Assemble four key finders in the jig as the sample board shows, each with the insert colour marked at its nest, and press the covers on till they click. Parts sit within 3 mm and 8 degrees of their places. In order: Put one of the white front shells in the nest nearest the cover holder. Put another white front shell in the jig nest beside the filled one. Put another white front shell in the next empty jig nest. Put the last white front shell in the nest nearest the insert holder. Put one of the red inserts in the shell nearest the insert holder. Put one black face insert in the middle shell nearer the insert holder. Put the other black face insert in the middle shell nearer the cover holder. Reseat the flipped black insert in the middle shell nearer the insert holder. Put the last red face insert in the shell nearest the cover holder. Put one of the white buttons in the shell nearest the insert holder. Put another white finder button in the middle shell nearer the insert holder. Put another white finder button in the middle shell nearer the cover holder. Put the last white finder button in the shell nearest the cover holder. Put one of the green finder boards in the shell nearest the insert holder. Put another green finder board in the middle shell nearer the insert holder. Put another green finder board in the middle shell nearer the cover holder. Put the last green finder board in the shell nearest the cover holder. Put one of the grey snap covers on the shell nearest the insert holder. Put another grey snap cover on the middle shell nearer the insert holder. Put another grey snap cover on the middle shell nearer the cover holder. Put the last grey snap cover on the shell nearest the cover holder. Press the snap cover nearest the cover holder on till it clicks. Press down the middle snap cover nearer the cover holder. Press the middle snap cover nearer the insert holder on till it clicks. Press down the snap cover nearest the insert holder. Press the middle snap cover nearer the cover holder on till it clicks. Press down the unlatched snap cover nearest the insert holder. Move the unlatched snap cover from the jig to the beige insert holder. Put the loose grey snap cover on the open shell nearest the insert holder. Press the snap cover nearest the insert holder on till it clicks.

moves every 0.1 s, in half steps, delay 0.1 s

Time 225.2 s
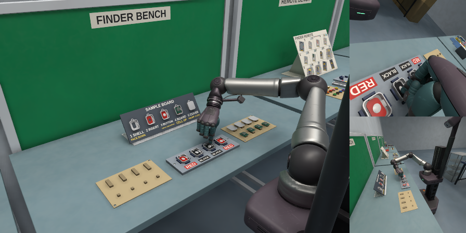C527 R533648482492598481461479410000t521544580i517547624m506543574r490540566l478539560e625594485

R498504498
R497500495
hold
R499494496
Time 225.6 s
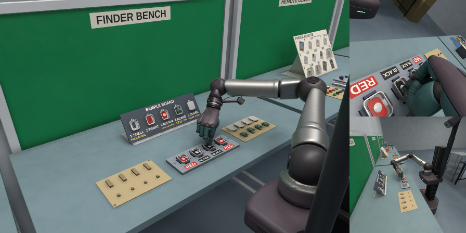C527 R532648482492598481461479410000t521544580i517547624m506543574r490540566l478539560e625595486

R498486498
R494476499
R488470502
R488474502
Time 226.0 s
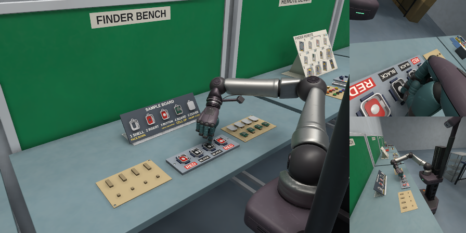C527 R532646482492598481461479410000t521544580i517547624m506543574r490540566l478539560e625595486

hold
hold
hold
hold
R512496504507508497500
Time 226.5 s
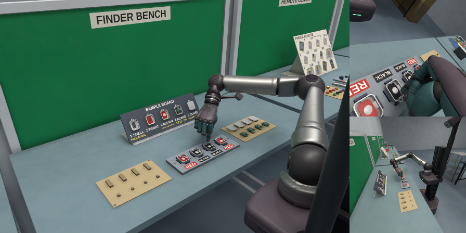C527 R530644483492598481461479410000t521544580i517547624m506543574r490540566l478539560e623593486

R525492508511518492500
R546484517520528489500
R559480523523534485500
R561480524525534486500
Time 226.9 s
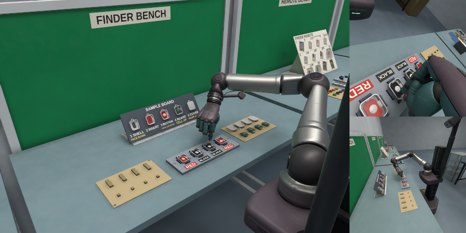C527 R533643484494599486454485412000t521544580i517547624m506543574r490540566l478539560e626589483

R550484520520532487500
R533488511515522492500
hold
hold
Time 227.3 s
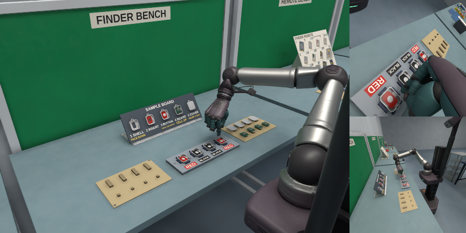C527 R542641488499600498439498421000t521544580i517547624m506543574r490540566l478539560e634580474

hold
hold
R500500498i500501500
Rt500500508i499510503
Rt498492528i497529505
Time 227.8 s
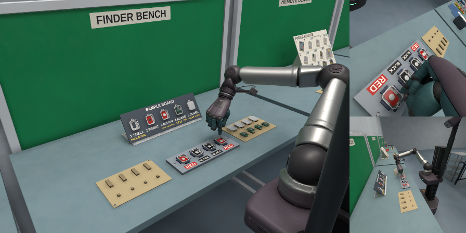C527 R542640488500600500438500422000t521544580i517546624m506543574r490540566l478539560e635579473

Rt496469542i497547502
Rt495451535i499548497
Rt496452516l501500500
Rt498471501i501515496
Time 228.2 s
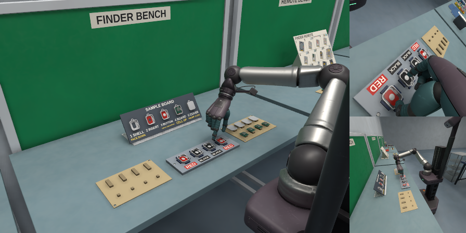C527 R542640488500600500438500422047t516508626i515597626m506543574r490540566l478539560e635579473

Rt499487497
hold
hold
R502498500500502500500t500505501i499494500
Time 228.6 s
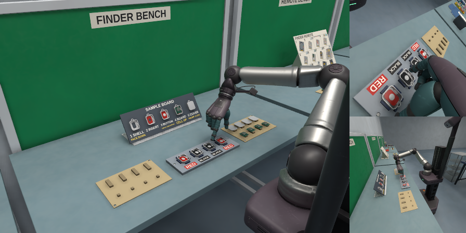C527 R542640488500600500438500422070t515488623i516602625m506543574r490540566l479539560e635579473

R506500501500504500500t500516501i499488500
R512500504500506500500t500516500
R517502507500508500500t500512496i500489491
R520502511500508500500t500510490i501487483
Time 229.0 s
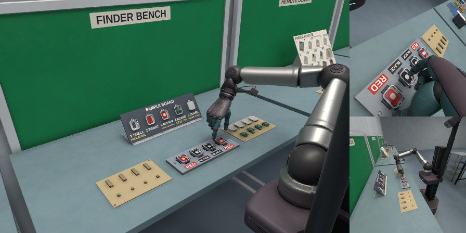C527 R543640489500600500436500423049t515503624i515590625m506543574r490540566l479539560e636579472

R526504514500508500500t501511484i502489484
R530504517500508500500t501510486i502491490
R535506520500508500500t501511491i501491497
R541508523500508500500t500504498i500499499
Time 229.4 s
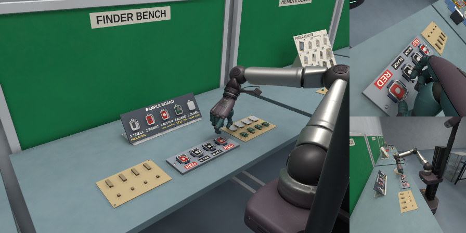C527 R547641491500600500433500426028t516516608i517575608m506543574r490540566l479539560e638579471

R545508525500508500500t500507498i500494498m500500498r500500498l500500498
R549510526500510500500t500503500i500498501m501500500r500501500l500500499e529512484
R550510528500510500500i500497501r500500501e529514484
R550512528500510498500m500500501r500500501l500500501e529514484
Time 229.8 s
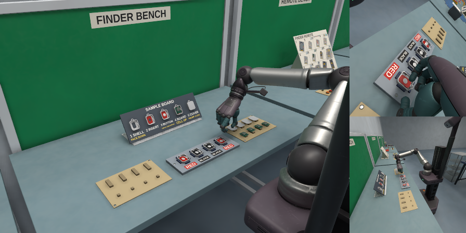C527 R554643495500600500429500429018t516523606i517569607m506543574r490540565l478539559e642580468

R550512528500508498500t500502499i500497499
R550514528502508498500t501508497i502491496m500500497r500500497l501501498
R548514528502508500500t500502499i500498499m500501500r500500499l501500500
R545514525500508500500t500499501i499503501m500500501r500500501
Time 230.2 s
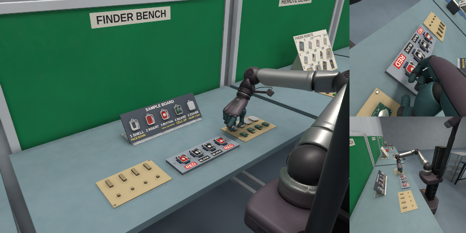C527 R562645500500600500426500433011t517527605i518564606m506543573r490540565l479539558e646583466

R541514523500508500500
R535516520500510500500r500500501
R532516515500510500500
R524514512500508500500
